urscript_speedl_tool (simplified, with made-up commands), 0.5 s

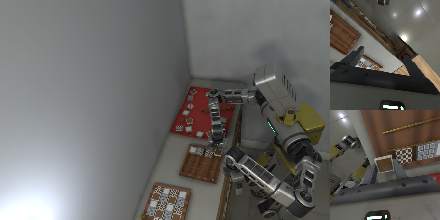R 96 1405 981, 0 100 0, -94 0 35, 44. L 126 1169 645, 0 100 0, 19 0 -98, 110. Base. Camera 1466, -12 71 70, 99 16 0

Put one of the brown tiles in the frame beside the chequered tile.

right: speedl(in_tool([0.001, -0.001, 0.042, 0.00, 0.14, 0.00]), a=5)
right: rq_move(174)
left: speedl(in_tool([0.000, 0.000, 0.000, 0.00, 0.00, 0.00]), a=5)
left: rq_move(0)
set_base([0.000, 0.000, 0.000])
